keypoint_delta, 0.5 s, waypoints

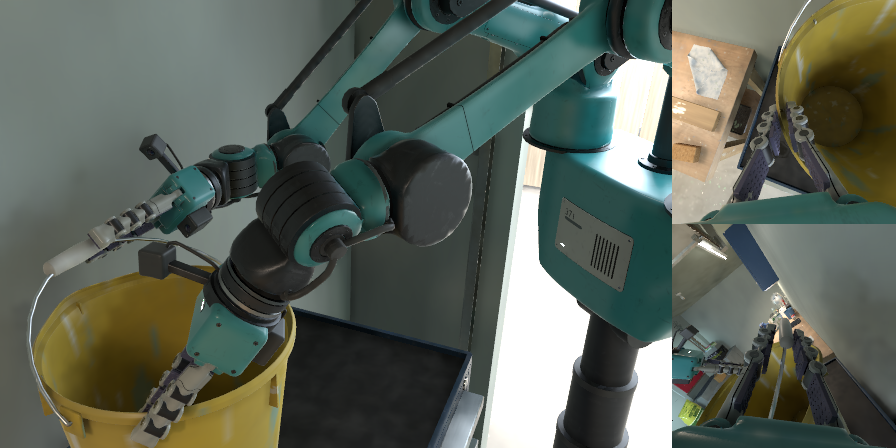R -273 365 687, -48 -1 -88, -61 72 33, 25. L -167 437 472, -57 82 -2, -7 -2 100, 9. Camera 1652, 0 45 90, 100 0 0

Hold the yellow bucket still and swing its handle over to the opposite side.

R483545510470487517498507503 L500501502501501486500499505
